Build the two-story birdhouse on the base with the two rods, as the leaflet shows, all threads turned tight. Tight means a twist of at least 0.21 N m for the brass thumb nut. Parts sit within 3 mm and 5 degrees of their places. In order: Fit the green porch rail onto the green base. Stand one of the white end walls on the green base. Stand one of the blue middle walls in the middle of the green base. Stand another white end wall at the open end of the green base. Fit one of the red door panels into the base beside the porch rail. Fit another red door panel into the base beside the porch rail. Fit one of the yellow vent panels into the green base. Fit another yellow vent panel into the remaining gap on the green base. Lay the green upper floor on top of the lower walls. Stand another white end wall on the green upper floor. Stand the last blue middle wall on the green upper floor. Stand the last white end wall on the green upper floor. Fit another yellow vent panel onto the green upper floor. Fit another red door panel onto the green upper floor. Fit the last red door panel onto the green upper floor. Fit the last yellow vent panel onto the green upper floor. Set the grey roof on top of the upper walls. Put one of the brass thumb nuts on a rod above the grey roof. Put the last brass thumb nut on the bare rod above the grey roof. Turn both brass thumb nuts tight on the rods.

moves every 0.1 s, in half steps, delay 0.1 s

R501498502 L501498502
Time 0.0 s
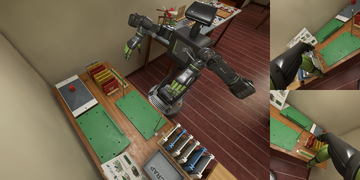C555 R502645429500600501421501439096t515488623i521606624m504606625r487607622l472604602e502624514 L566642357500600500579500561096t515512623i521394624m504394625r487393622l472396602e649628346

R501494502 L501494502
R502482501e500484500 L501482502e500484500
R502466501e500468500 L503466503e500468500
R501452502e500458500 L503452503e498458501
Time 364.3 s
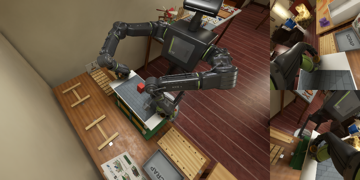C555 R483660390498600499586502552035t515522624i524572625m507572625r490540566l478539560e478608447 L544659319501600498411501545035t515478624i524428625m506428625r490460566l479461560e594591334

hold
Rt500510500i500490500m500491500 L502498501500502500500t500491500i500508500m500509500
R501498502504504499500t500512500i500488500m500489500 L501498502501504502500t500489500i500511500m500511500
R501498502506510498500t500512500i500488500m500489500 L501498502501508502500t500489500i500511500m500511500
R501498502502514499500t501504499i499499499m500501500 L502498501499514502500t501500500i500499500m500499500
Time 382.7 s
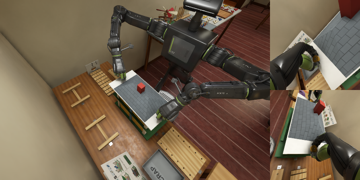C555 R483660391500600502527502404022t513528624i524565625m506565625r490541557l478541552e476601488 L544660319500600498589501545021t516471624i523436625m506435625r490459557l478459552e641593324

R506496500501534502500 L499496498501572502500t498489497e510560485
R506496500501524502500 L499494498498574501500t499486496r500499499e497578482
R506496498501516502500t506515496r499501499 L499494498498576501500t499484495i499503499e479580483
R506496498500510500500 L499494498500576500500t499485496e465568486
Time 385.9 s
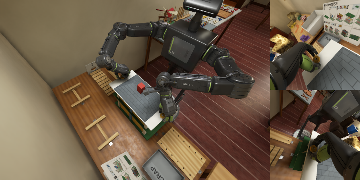C555 R483660390501600501586499551035t515522624i524572626m506572625r490540566l479539560e479609446 L544659318500600499452501588035t515478625i524428625m506428625r490460566l478461559e608595327

L501498504500448500500
R504498501 L502498501500468500500
L504498501502484499500
L504498501
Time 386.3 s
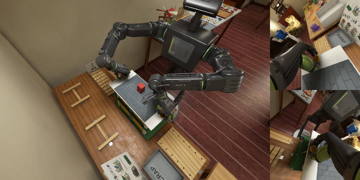C555 R483660390500600501586499551035t515522624i524572626m506572625r490540566l479539560e479609446 L544659319500600499426500567035t515478625i524428625m506428625r490460566l478461559e599592331

L502498501500500500500
hold
Rt500502500i500497500m500498500 Lt500497500i500503500m500502500
R502498501500502500500t500512500i500487500m500488500 L501498502498504501500t500487500i500512500m500512500
R502498501501506502500 L501498502498506501500i500512500
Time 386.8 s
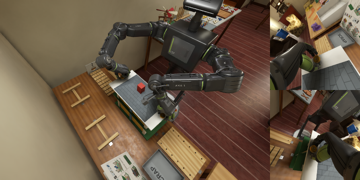C555 R483660390500600501586499550032t515523624i524570626m506570625r490540566l479539560e479609446 L544659319500600499424500566032t515477625i524430625m506429625r490460566l478461559e599592331

R501498502501510502500t500510500i499493500m500493500 L501498502498510501500t500494500i499503500m500505500
R501498502501514502500t501507498i498495498m500497498r500500499l500500499 L502498501498514501500t501490496i498502498m500501498r500500499l501500499
R500500500501524502500t503519493i498490496m500491495r500500497l500500498e497496511 L502500501500524500500t502479491i498508496m500506495r500500497l501500498e510490499
R500500500500538500500t504529488i497484494m499486493l501500497 L502500499500536500500t502470487i498514494m500511493l501500497
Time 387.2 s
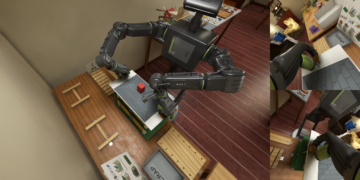C555 R483660390499600501591500542022t514528625i524565626m506566626r490540565l479539560e478609447 L544659319500600498431501572023t516472625i524434626m506434625r490460565l479461559e599592331

R501498502498546501500t504529488i497483494m499485493r500500497 L504498501500544500500t501472489i498514495m500511495r500500497
R501498502498546501500r500500497l501501497 L504496501498546501500t501472489i498515495m499513495r500500497l501500498
R502498501500546500500e491498536 L504496499500546500500r500500497l500500498
R502498501500546500500t505527489r500500497l500500498 L504496499500546500500r500500497l500500498
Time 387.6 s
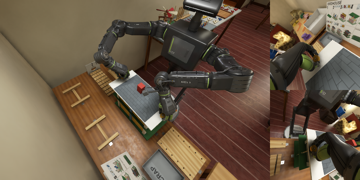C555 R483660390500600501599500511020t514530624i524565626m505565625r490540561l479539556e476609455 L544659319499600498458502591020t516470624i524435625m506435624r490460562l479460556e605590330

R502496501499546502500i497483494r500501497l500500498 L504496499500546500500r500500497l500500498
R502496501499546502500 L502498499500546500500e535498491
R501498502500546500500r500501497l500501498 L502498499498548501500i498514496r500499498l500499498
R501498502500546500500 L504498499498548501500
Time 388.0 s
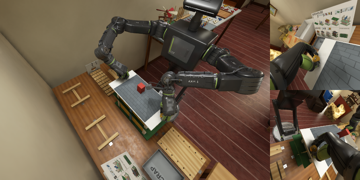C555 R483660390499600501597501476019t513530624i525564626m505565625r490541558l479540554e474609464 L544659319500600498491502600020t516470624i524435625m505435624r490460559l479460553e612589327

R502498499498546501500e499490542 L502498499500546500500
R502498499498548501500t507527489r500501499l500501499 L501498498500546500500t500471489r500499499l500499499e542502493
R500496500499548502500 L502498499500546500500
R500498500501546502500 L501498498500546500500
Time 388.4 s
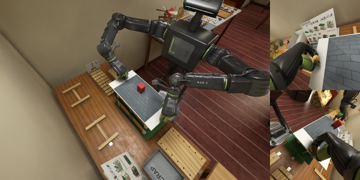C555 R483660391500600501583501444019t512530624i525564626m505565625r490542557l478541552e474607473 L544659319500600498526502597020t517470624i524435625m505435624r490459557l478459552e622590326

R500498500500546500500t509527489i496483494r500501499l500501499 L501498498500546500500t499472489i498515495r499499499
R500498500498546501500 L501498498501546502500
R500498500499548502500 L500498500501548502500t497471489m501511496r499499499e541508498
R500498500501548502500 L500498500498546501500
